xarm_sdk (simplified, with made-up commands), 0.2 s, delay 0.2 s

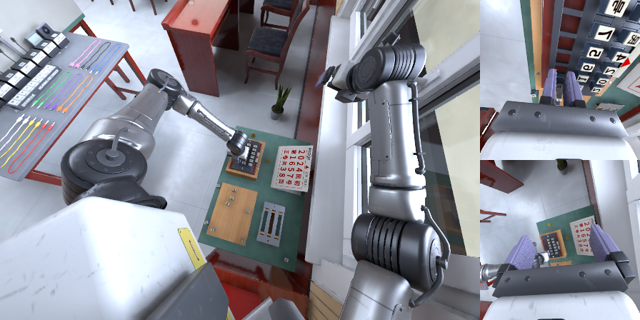R 633 206 518, 35 45 -82, 57 -80 -19, 94. L 357 326 105, 0 0 -100, 65 -76 0, 16. Base. Head 57 68. Camera 191 48 876, 20 31 -93, 84 -54 0
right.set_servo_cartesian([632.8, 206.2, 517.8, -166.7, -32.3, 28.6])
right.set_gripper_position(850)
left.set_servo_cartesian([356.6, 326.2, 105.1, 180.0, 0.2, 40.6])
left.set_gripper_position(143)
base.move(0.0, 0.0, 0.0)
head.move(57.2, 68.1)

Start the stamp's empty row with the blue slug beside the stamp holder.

right.set_servo_cartesian([632.6, 205.5, 517.7, -166.7, -32.3, 28.6])
left.set_servo_cartesian([352.7, 320.1, 101.2, 179.9, 0.0, 40.3])
left.set_gripper_position(71)
base.move(-0.1, -0.1, 0.0)
